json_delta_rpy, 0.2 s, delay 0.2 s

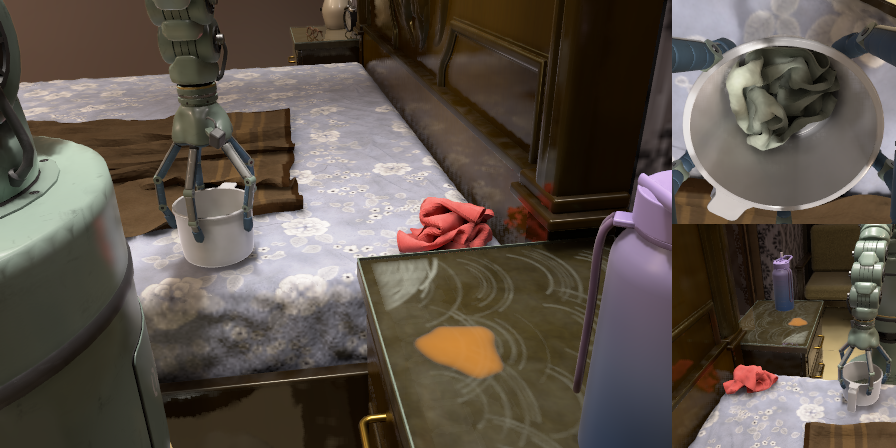R 306 515 75, -1 0 -100, -61 79 0, 118, tips 0 -66 192, 63 -21 191, 38 52 191, -38 52 191, -62 -20 191. Camera 133 -407 491, 35 83 -43, 91 -41 -4

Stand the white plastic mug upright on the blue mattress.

{"arm": {"position": {"x": 0.0, "y": -0.3, "z": -0.6}, "grip": 0.57}}
